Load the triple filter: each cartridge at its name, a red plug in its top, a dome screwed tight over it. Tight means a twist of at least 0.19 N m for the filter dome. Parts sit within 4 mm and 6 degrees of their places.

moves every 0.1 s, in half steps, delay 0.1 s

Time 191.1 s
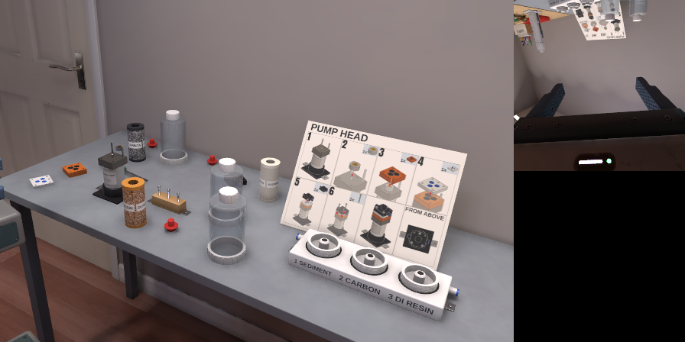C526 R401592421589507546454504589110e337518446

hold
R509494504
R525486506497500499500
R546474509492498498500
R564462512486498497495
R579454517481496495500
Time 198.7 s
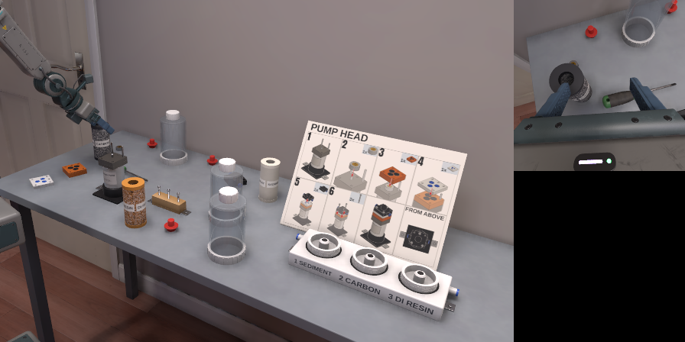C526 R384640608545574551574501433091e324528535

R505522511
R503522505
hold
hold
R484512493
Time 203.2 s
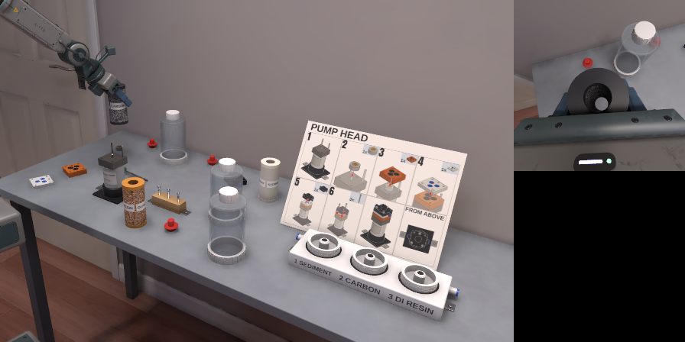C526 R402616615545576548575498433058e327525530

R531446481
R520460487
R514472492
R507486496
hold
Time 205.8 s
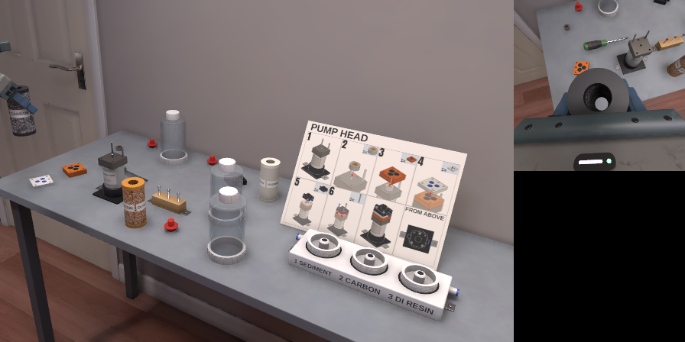C526 R352606548545575548575498433058e274522462

B496500498
B500500492
B501500482
B500500471
R503498498 B500500462
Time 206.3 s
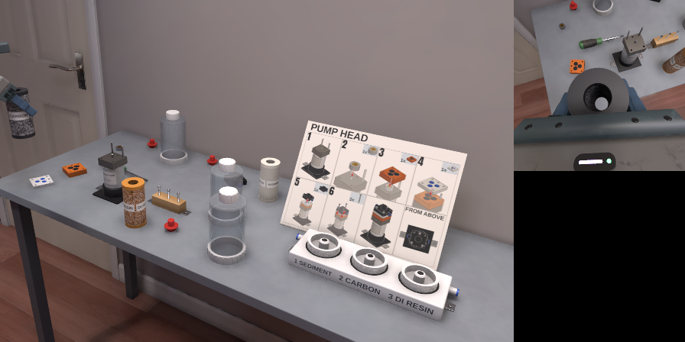C526 R358606544547575546571497430058e276522461

B500500455
B500500448
B500500441
R501500497 B500500435
B500500429
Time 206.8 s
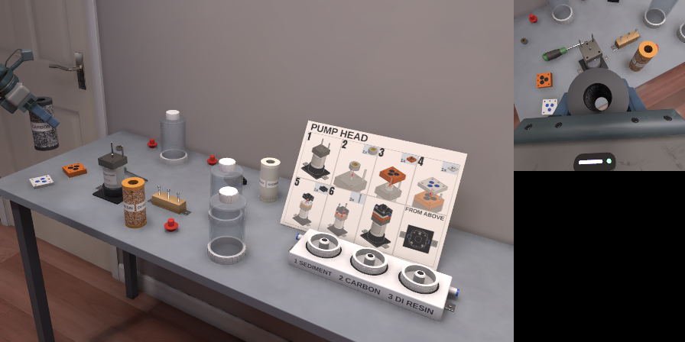C526 R384606522555575535556497417058e287522458

B500500425
B500500421
B500500419
B500500417
B500500417
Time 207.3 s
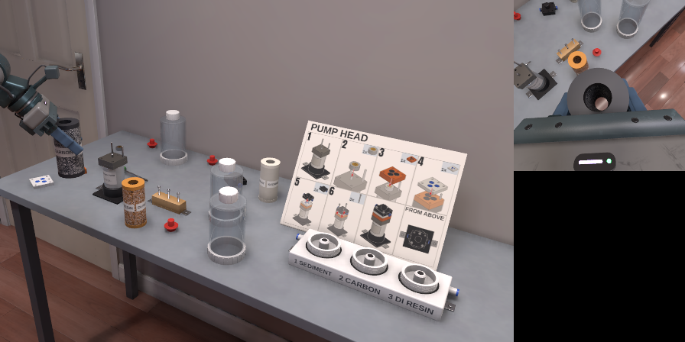C526 R413606483563575518530498404058e301522449

B500500417
B500500420
B500500423
B500500427
B500500432
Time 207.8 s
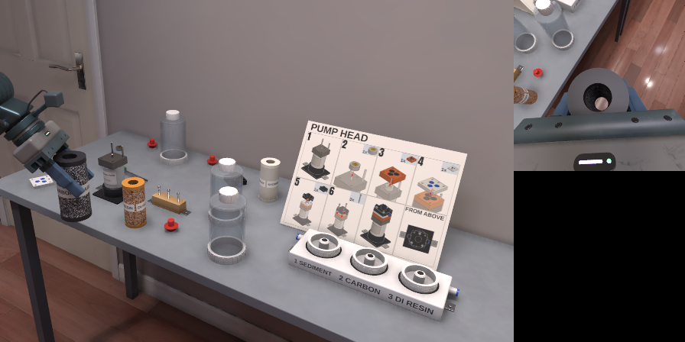C526 R429606436566575498500498400058e312522437

B500500439
B500500446
B500500453
B500500461
R499498503 B500500469
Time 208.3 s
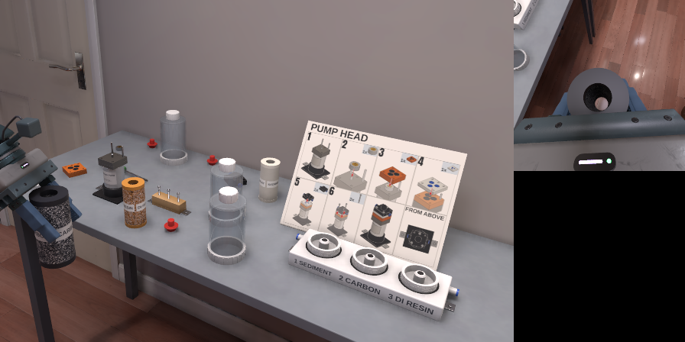C526 R431606404564575486481498402058e317522427

B500500479
B500500488
R499500503 B501500497
B506500504
B514500510
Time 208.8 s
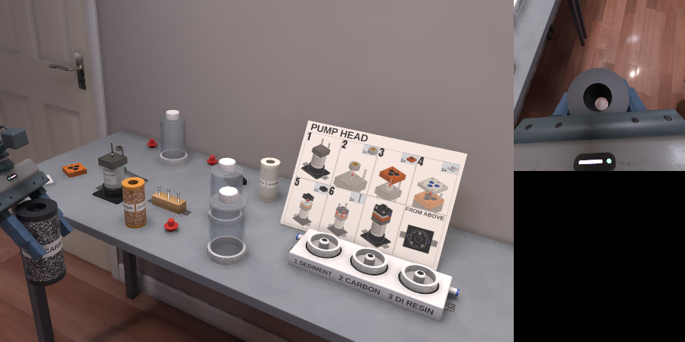C526 R432606397564575483477498403058e319522425

B523500517
B532500522
B539501527
R501500502 B546501531
B552502535
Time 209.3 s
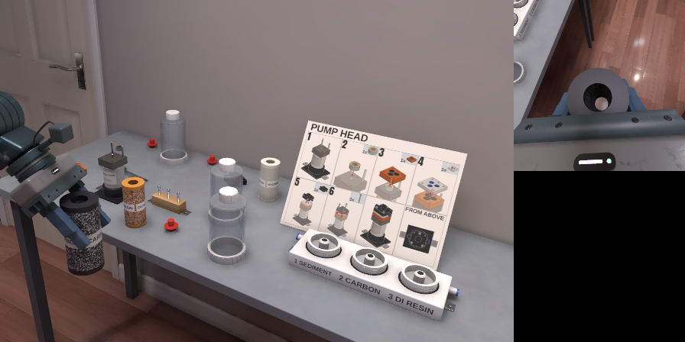C526 R450606408565575488485498401058e335522427

B557502537
B562502540
B566502541
B569503545
B570503547
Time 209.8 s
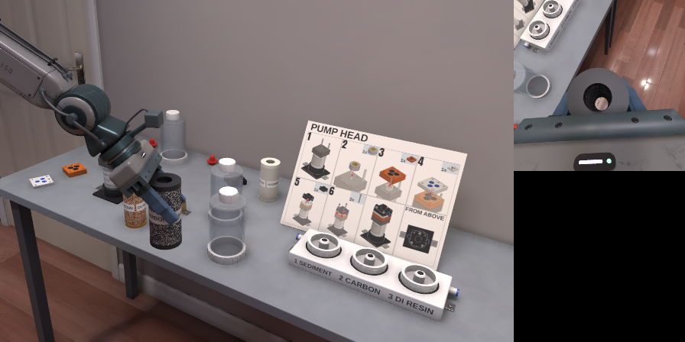C526 R481606432566575499500498400058e364522432

R499498503 B570503546
B570503545
B569503545
B567503543
B563503540
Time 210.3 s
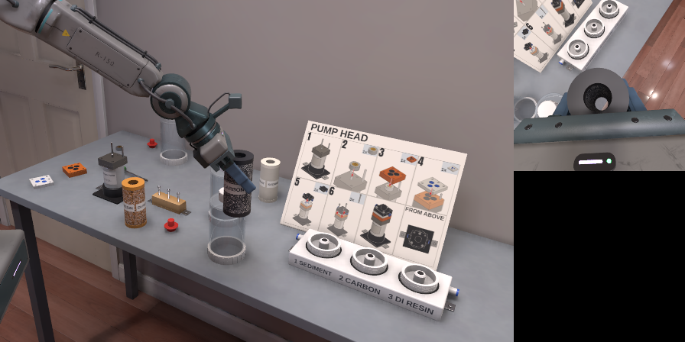C526 R511606464565575510518498402058e396522444

R499498498 B558502537
B552502532
B547502529
B540501526
B533501520
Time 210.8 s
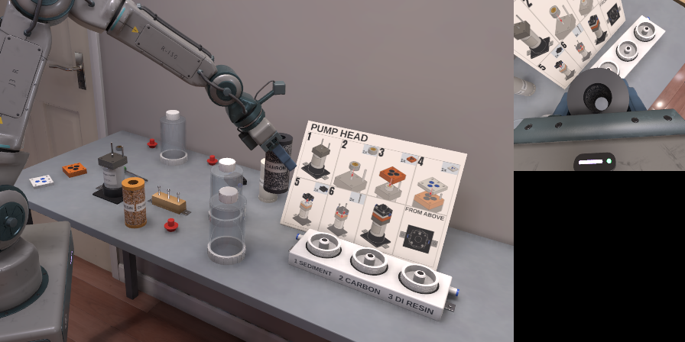C526 R529606489563576518530498405058e417522455

B524501515
R500498496 B516501510
B508501504
hold
hold
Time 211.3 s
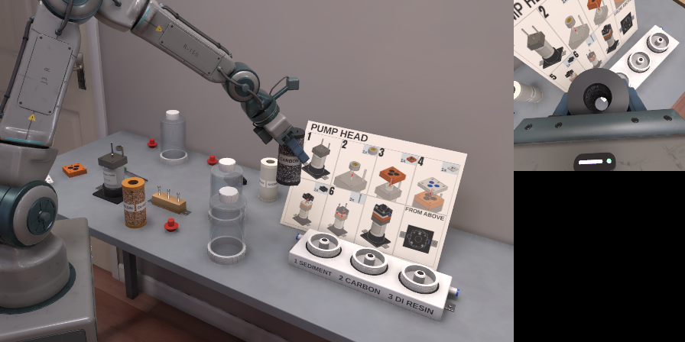C526 R534606496563575520533498406058e424522459

hold
hold
R510510489 B500500500
R520524476501502497500
R536538464505504492500
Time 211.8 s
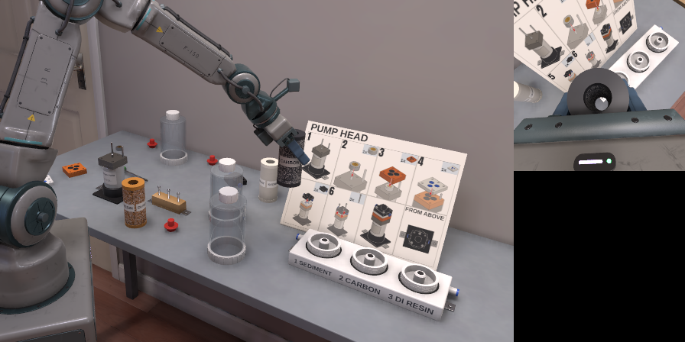C526 R536609494563575519532497405058e426522458

R542544458507504489500
R541546456505500490500
R538544458504496495500
R536542459503492501500
R534544460500488504500
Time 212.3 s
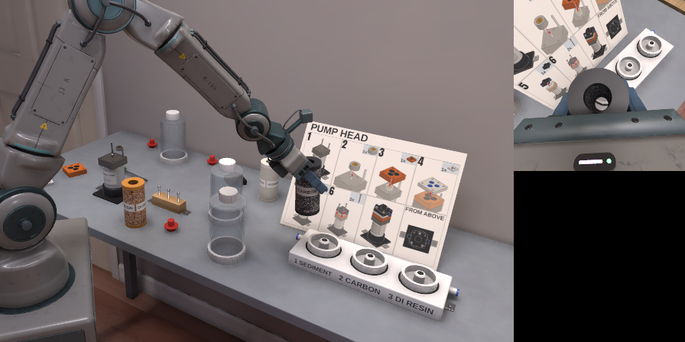C526 R547621482568570523533499406058e444524445

R534544463498486508500
R529538468497488511500
R522530475498490508500
R515520482499494506500
R510512486499496503500
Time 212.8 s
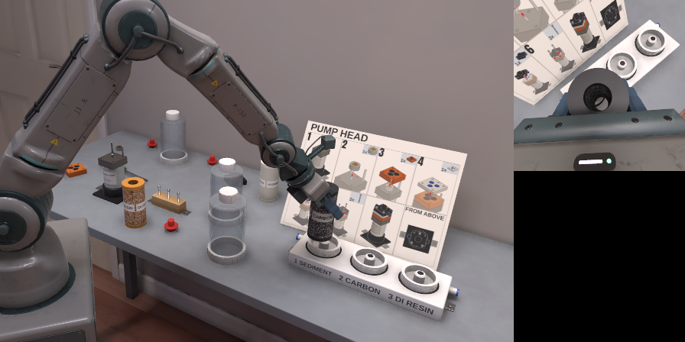C526 R554631474560575528542500409058e458529432

hold
hold
hold
hold
R520494497
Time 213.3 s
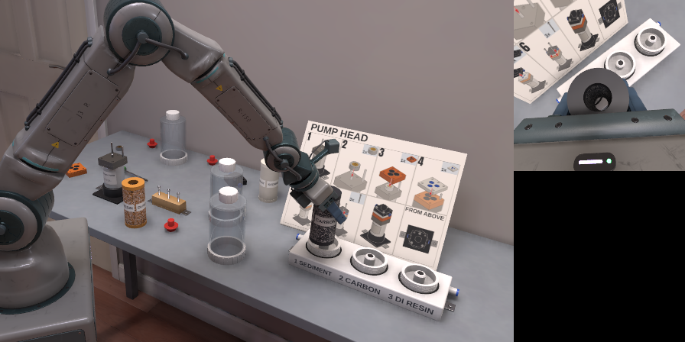C526 R555631474560575528543500410058e459530431

R543488497500502500500
R566486497500508500500
R580488496500512500500
R582500496500512500500
R577516495500512500500
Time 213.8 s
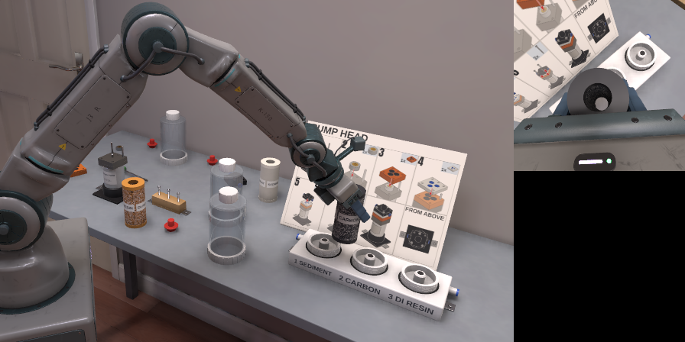C526 R572629472561576524537500407058e466537436

R561530496499510498500
R543534497499508498500
R522530498
R510524496
R502514496
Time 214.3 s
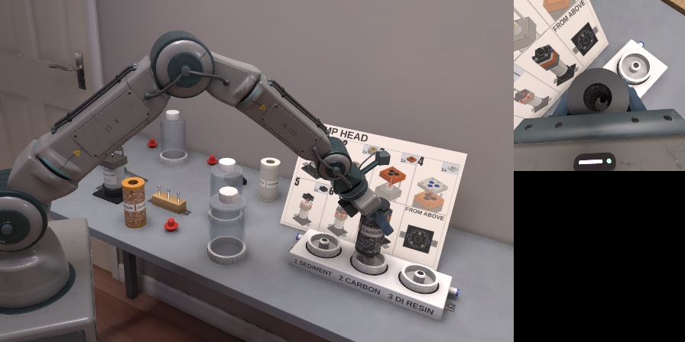C526 R582637471562575520531500405058e474546441

hold
R498498501
hold
hold
hold
R507502500
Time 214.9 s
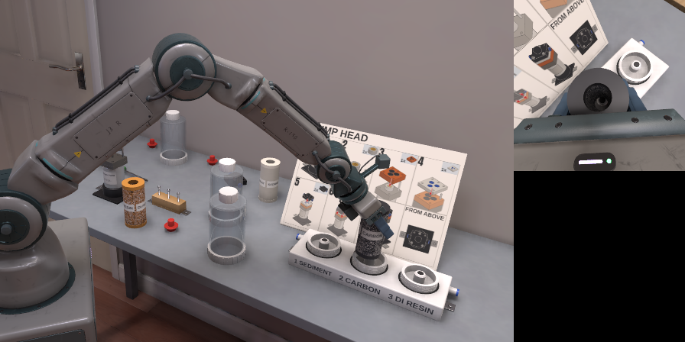C526 R582638471562575520532500405058e474546441

R514508501
R512512500
R503514501
R498516501
R500522500
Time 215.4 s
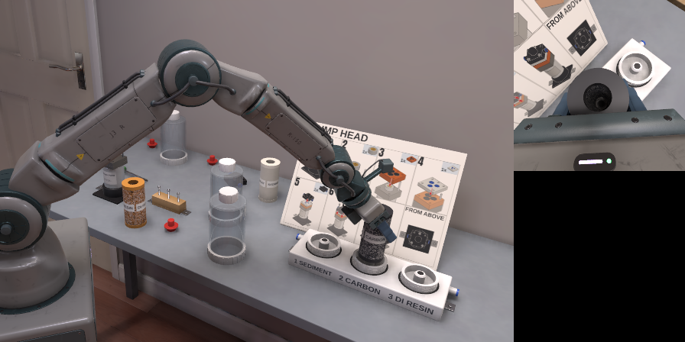C526 R584641472563575520532500405058e477549441

R500522500
R500520500
R498514501
R500508500
hold
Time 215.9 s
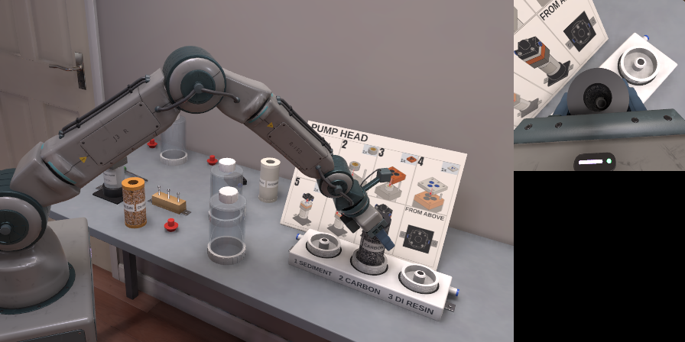C526 R585646472563575520532500405058e479552441

R499500498
hold
hold
R500502500500502500526
hold
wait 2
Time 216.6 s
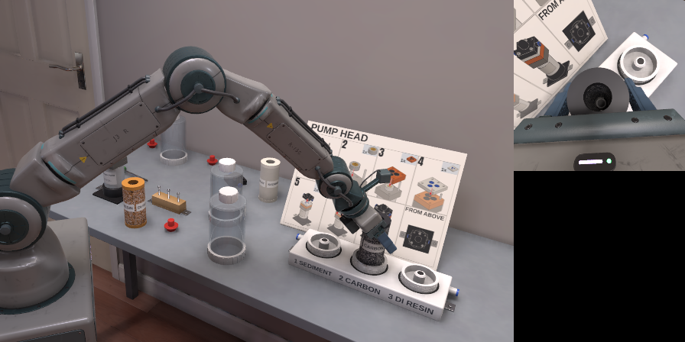C526 R585647472563575520531500405084e479552441

hold
hold
R489480497
R478460495500498500500
R460440496500492500500
R442434498501486502503
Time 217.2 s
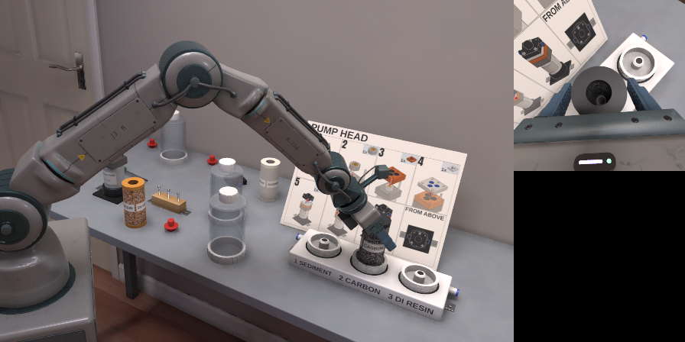C526 R581641471563575521532500405084e474545439

R420438504501480502500
R403448510500472500506
R394464518500466500500
R392476522500464500500
R391486529501462502500
